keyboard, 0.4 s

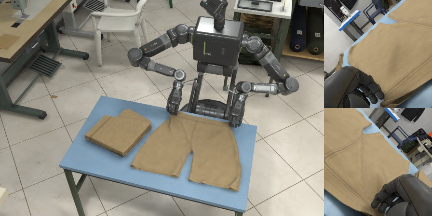R 70 1542 1553, -12 98 -15, -19 -18 -97, 16, tips 15 31 124, 21 62 125, 4 62 125, -13 61 121, -28 64 109. L 400 1542 1457, -6 98 -16, 36 17 92, 23, tips 15 -27 125, 21 -64 125, 4 -65 125, -12 -64 122, -28 -67 109. Base. Camera 1565, -1 70 72, 100 1 0

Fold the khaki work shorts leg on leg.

R> d4 r2 w15 z10 thumb 0 -3 0 index 0 3 0 middle 0 3 0 ring 0 3 0 little 0 3 0 L> d5 r1 w15 z6 thumb 0 1 0 index 0 -3 0 middle 0 -2 0 ring 0 -2 0 little 1 -3 0
